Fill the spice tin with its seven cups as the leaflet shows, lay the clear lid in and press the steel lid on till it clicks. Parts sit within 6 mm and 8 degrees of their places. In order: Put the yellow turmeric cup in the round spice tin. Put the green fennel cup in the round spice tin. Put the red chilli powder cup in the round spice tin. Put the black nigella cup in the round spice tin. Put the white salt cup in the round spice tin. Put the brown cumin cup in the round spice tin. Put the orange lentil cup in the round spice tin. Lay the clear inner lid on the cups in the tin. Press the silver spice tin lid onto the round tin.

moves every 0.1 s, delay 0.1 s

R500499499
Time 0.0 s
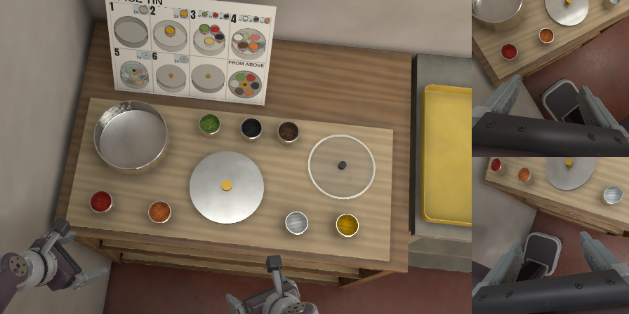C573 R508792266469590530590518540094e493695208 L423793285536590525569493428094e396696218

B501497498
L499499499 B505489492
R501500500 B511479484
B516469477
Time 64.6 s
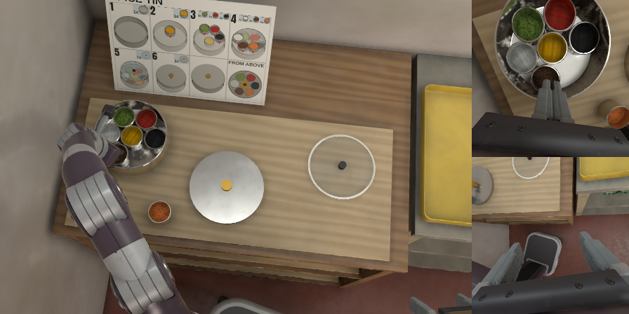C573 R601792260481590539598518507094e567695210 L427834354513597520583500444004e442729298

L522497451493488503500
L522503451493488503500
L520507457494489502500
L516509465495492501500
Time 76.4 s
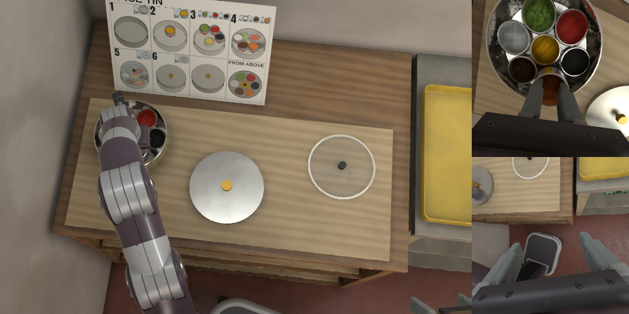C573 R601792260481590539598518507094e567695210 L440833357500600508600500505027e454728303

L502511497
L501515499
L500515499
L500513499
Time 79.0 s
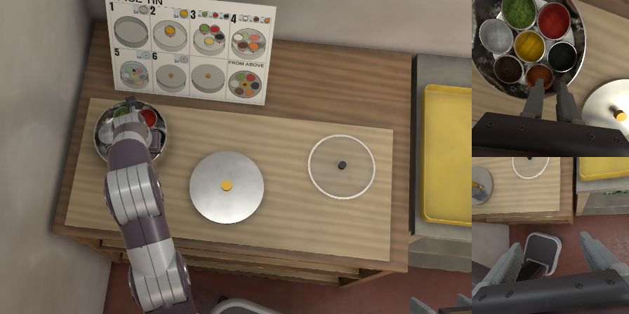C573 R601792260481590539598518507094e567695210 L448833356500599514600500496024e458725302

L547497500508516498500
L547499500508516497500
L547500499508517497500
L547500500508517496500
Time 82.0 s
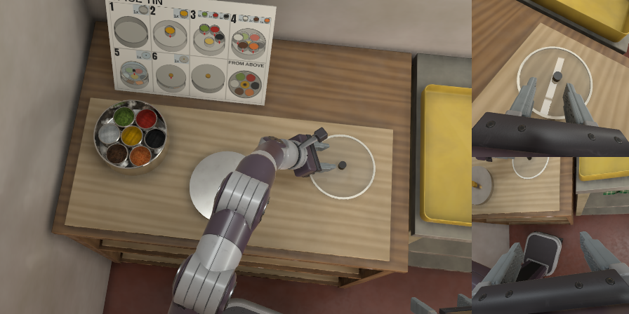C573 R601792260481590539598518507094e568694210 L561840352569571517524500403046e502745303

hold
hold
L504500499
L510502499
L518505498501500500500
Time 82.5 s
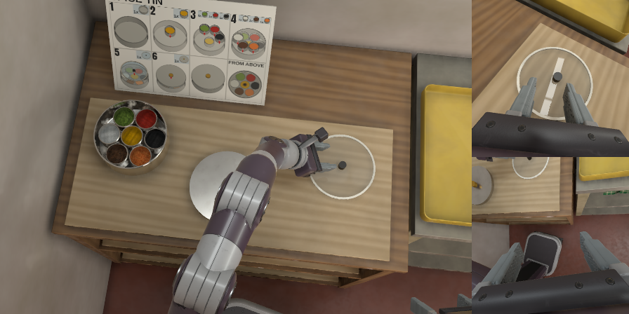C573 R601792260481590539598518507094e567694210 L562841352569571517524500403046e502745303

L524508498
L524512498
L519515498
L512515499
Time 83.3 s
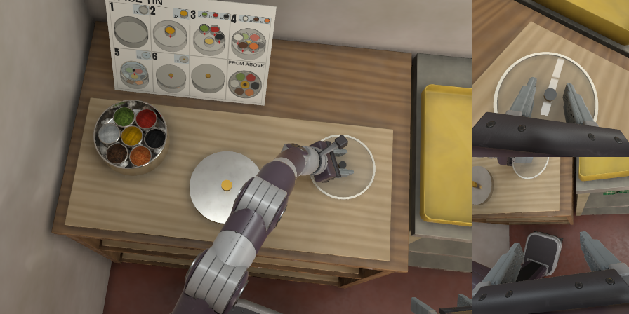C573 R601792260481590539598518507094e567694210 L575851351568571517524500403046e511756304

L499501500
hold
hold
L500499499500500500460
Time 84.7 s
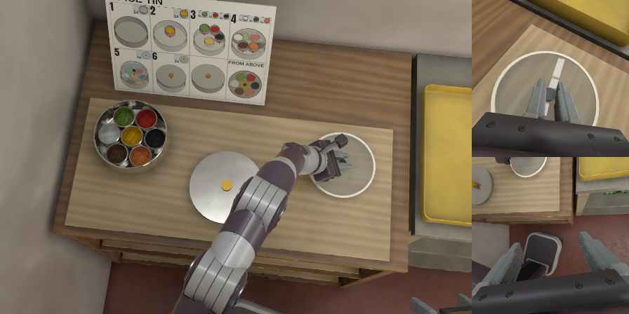C573 R601792260481590539598518507094e567694210 L574847351568571517524501403019e510753303

L463472504500494499500
L454477506500492499500
L449483507499491500500
L447488507499490501500
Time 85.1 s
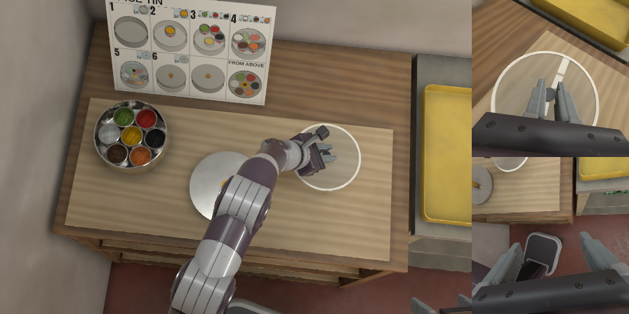C573 R601792260481590539598518507094e568694210 L559835353567570524533501406019e501740300

L447491507500489500500
L446494506500488500500
L445496506500488500500
L444497507500488501500
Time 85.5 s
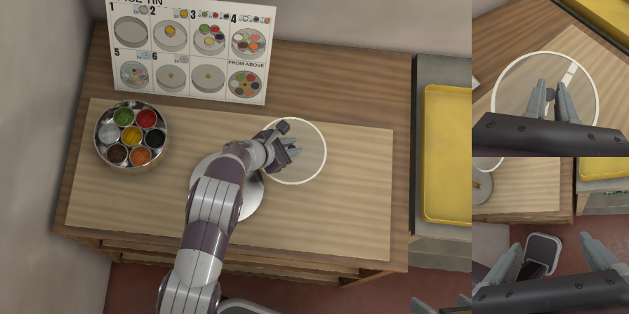C573 R601792260481590539598518507094e568694210 L536831357562570534548500412019e488734298

L444498508500487501500
L445499507500487500500
L445500507500487500500
L444500507500486500500
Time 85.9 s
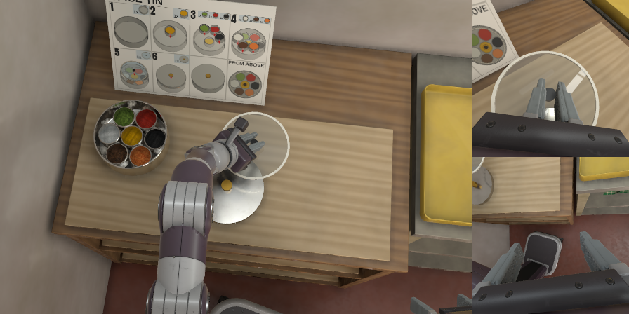C573 R601792260481590539598518507094e568694210 L512831360555570545563500423019e477732297

L443499507500486501500
L444500506500486501500
L444500506500486500500
L444500507500486500500
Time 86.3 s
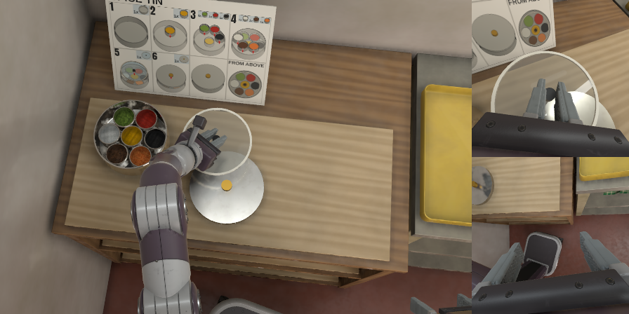C573 R601792260481590539598518507094e568694210 L488831364545570555578500437019e466731295

L444500507500486501500
L443501506500486501500
L445500505500487500500
L450500505500489500500
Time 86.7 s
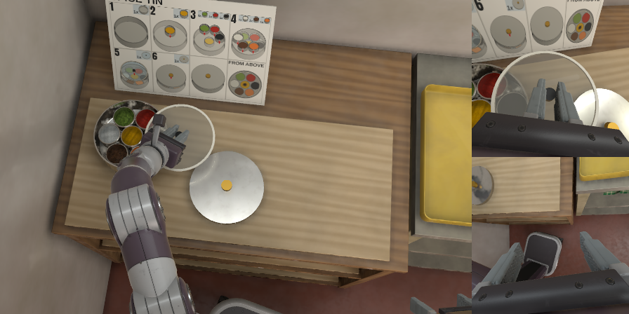C573 R601792260481590539598518507094e568694210 L464831367533570563589500454019e456733294

L456500505500490501500
L465500504500492501500
L473500502500494501500
L481499501500495500500
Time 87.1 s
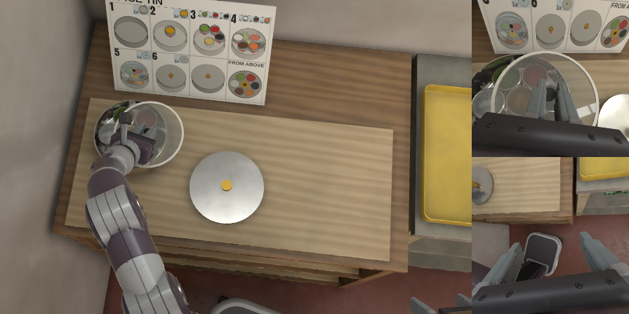C573 R601792260481590539598518507094e568694210 L446832370524571567594499467019e448735294

L489499500500497500500
L495498500
hold
L500499499
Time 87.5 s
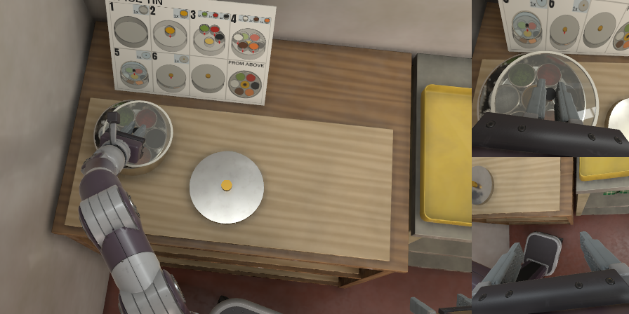C573 R601792260481590539598518507094e568694210 L440832371521571568596500471019e446735294

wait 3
L501498498
L502498498
hold
hold
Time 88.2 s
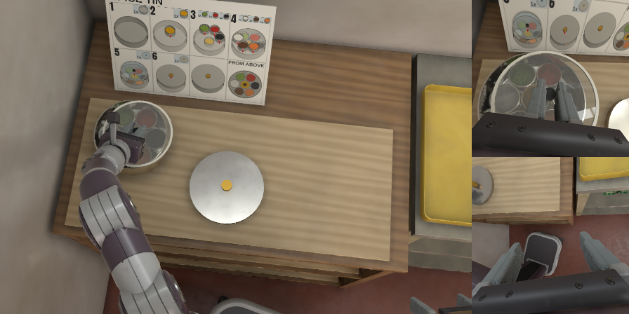C573 R601792260481590539598518507094e568694210 L440832370521571568596500471019e446735294

hold
L497499500
L493500500
L490500500
L489501500
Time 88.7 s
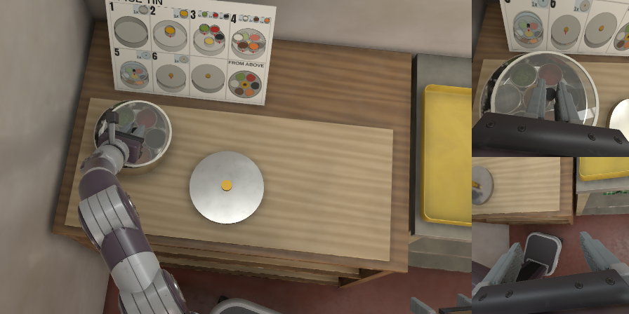C573 R601792260481590539598518507094e568694210 L439832371521571568596499471019e445736294

L491501500
L494502500
L497504500
L500507499
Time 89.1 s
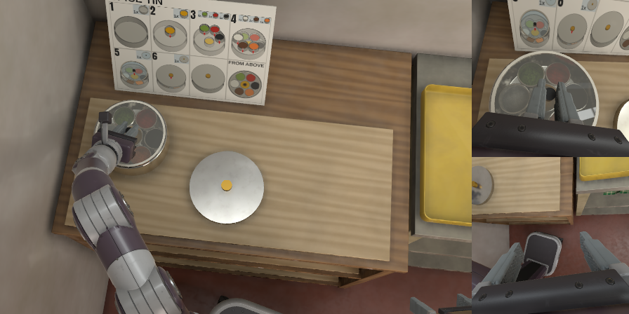C573 R601792260481590539598518507094e568694210 L435834371521571568596499471019e442737295

L501509499
L501509499
L500508499
L500507499
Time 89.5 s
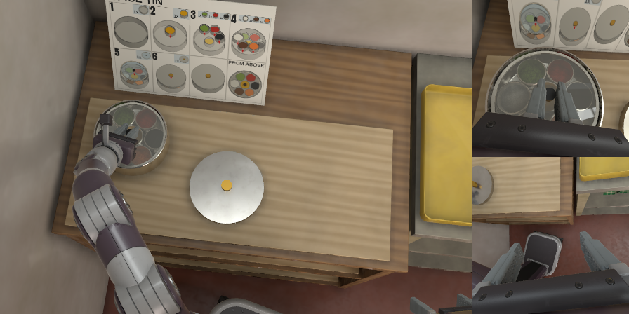C573 R601792260481590539598518507094e568694210 L435838371521571568596500471019e442741296

L500505499
hold
hold
L501499499
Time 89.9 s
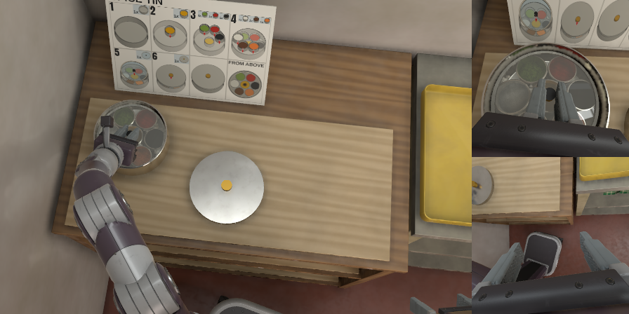C573 R601792260481590539598518507094e568694210 L434840371521571568596500471019e441743297

L501499499500500500527
hold
hold
hold
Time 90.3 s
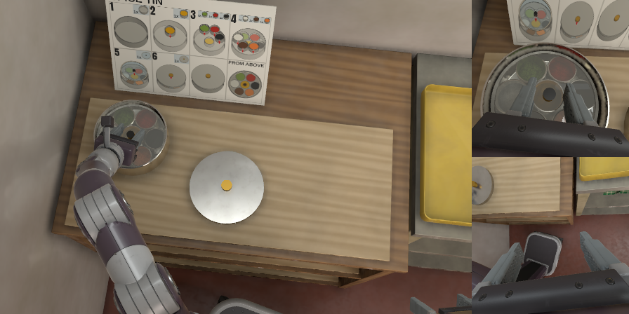C573 R601792260481590539598518507094e568694210 L435840371521571568596500471046e441743297

L500496499
L500491499
L504485497
L511480493500502500500
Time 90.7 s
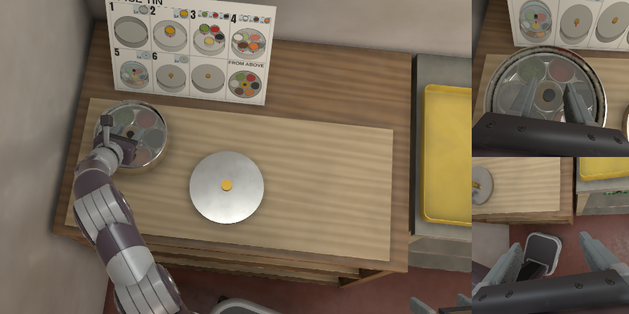C573 R601792260481590539598518507094e568694210 L435838371521571568596500471046e441742296

L522479488501505500500
L535483482501509500500
L544490478500512500500
Re500500500 L549495475499513500500e516485495
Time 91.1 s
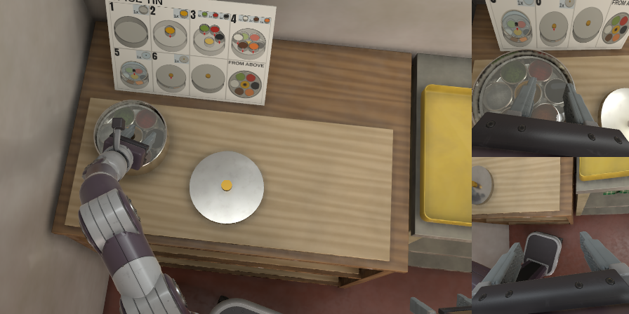C573 R601792260481590539598518507094e568694210 L446831365526570566593501462046e446734292

L551500474500514499508
L550505474500515499500
L549509475500515500500
L546512476500515500500
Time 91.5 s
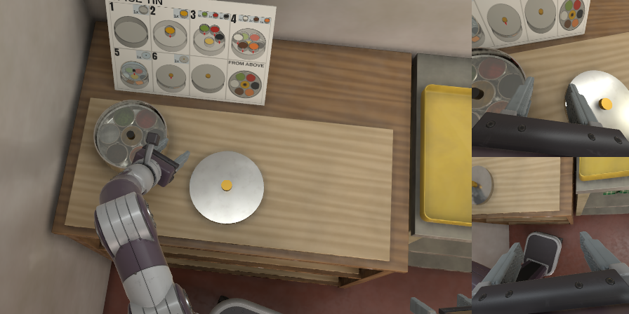C573 R601792260481590539598518507094e568694210 L467832354539571559583501444054e453729290

L539513479500513499500
L532512482500511499500
L523510487499509499500
L514506491499506500500
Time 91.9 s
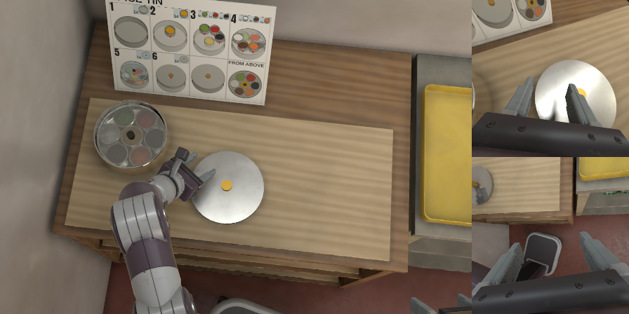C573 R601792260481590539598518507094e568694210 L482837346549571551572501431054e459732291

L508503495500503500500
hold
hold
hold
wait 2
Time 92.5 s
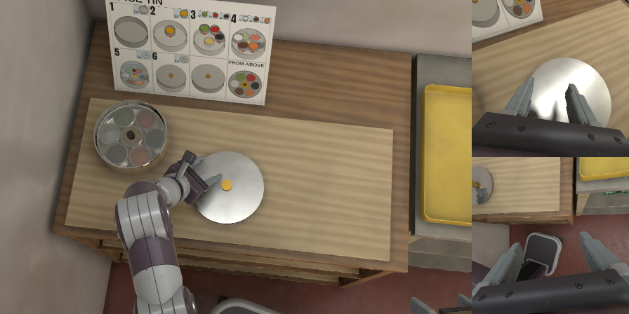C573 R601792260481590539598518507094e568694210 L485839344551571549569500428054e460733292

L499500499
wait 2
L500499500
hold
L501499499
L504500497
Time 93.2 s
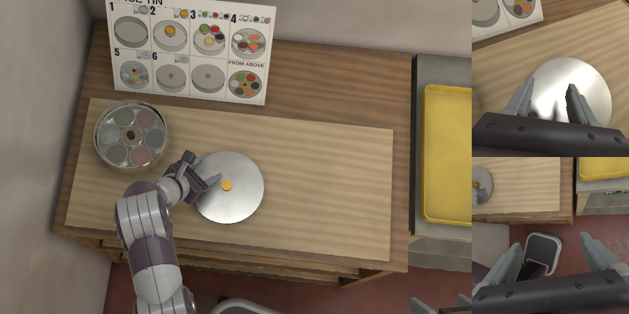C573 R601792260481590539598518507094e568694210 L485839344551571549569500428054e460733292

L508501495
L515504492
L522507488
L522511488
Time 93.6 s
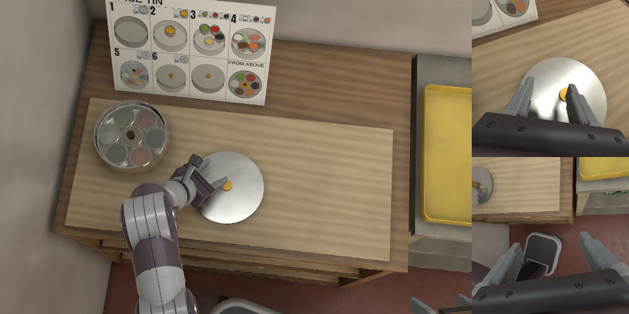C573 R601792260481590539598518507094e568694210 L490840342551571549569500428054e463733292

L518513490
L512514494
L506513497
L502510498
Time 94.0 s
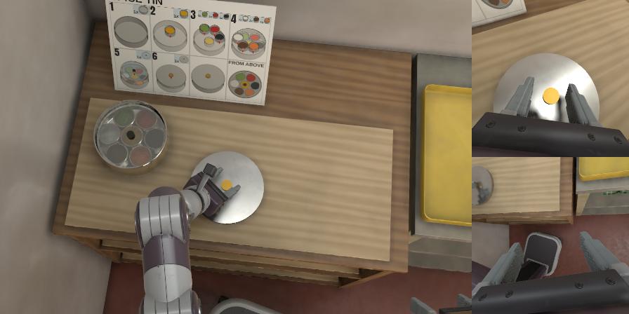C573 R601792260481590539598518507094e568694210 L497846338551571549569500428054e468738292

L500506499
L500503499
hold
hold
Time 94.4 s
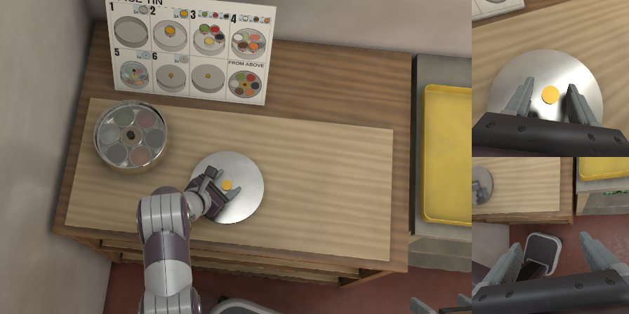C573 R601792260481590539598518507094e568694210 L497849338551571549569500428054e468741294

L500499499500500500460
L500499499500500500460
L499499499500500500460
L499500500500500500490
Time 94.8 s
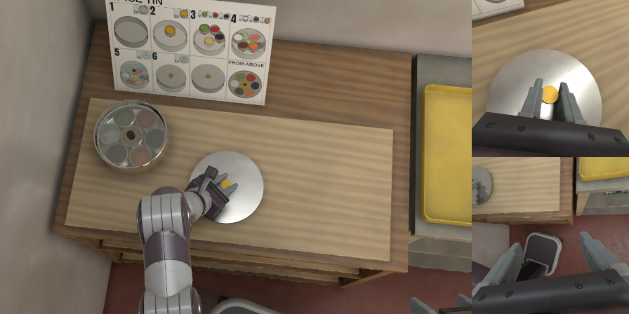C573 R601792260481590539598518507094e568694210 L497849338551571549569500428027e468741294

L500499500500500500490
L500499500500500500490
hold
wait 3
L500494499
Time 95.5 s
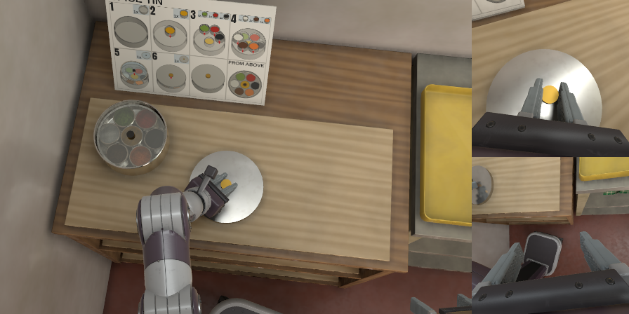C573 R601792260481590539598518507094e568694210 L497849338551571549569500428027e468741294

L500487499
L498477500501499500500
L494468502501498500500
L485467506500495500500
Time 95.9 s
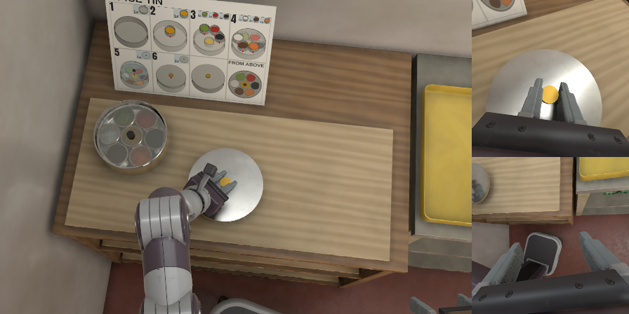C573 R601792260481590539598518507094e568694210 L496842338550571550570500429027e468736291

L474470512500492500500
L463476518500489499500
L455482522500487499500
L451488525500485500500
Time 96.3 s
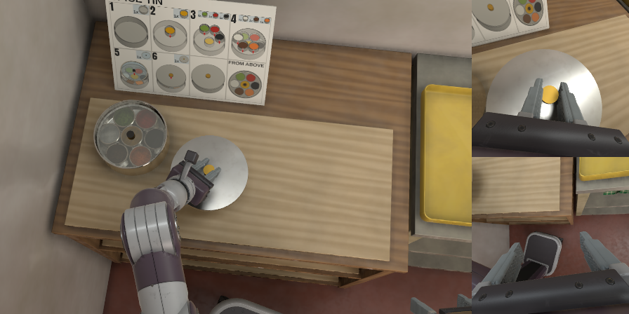C573 R601792260481590539598518507094e568694210 L484831345544571556579500439027e464726286

L450493525500485501500
L449496525500486501500
L450498524501487500500
L454499521501488500500
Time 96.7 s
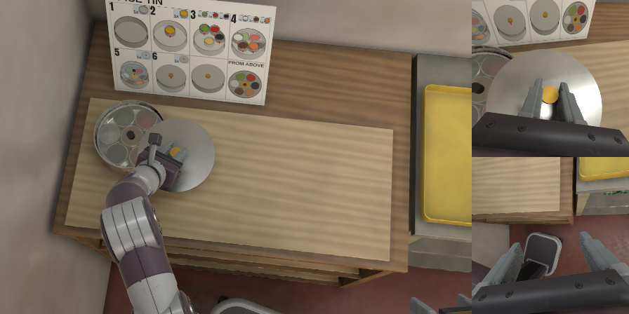C573 R601792260481590539598518507094e568694210 L463828356531571563590499456027e456726287

L460500518500490501500
L468500514500492501500
L476500511501494501500
L483500507501495500500
